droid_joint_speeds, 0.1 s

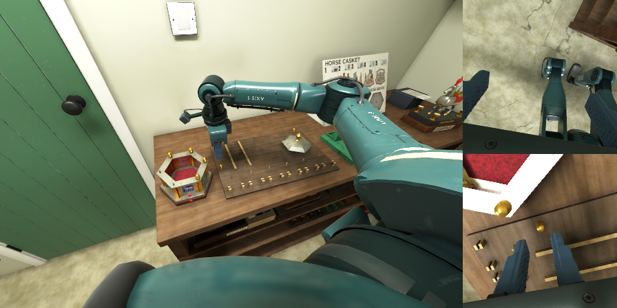R joints 85 44 -86 96 -94 91 -22, 486 -206 97, 0 -1 -100, 96 -27 0, 26. L joints -7 130 21 133 127 -71 47, 304 262 233, 1 0 -100, 0 -100 0, 110. Torso joints 368. Base. Head -29 43. Camera 101 -41 481, 63 -36 -69, -49 -87 0

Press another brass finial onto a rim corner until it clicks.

[-0.15, 0.01, -0.09, -0.01, -0.18, -0.17, -0.11, 0.76, 0.00, 0.00, 0.00, 0.00, 0.00, 0.00, 0.00, 0.00, 0.000, 0.000, 0.000, 0.00, 0.00, 0.00]
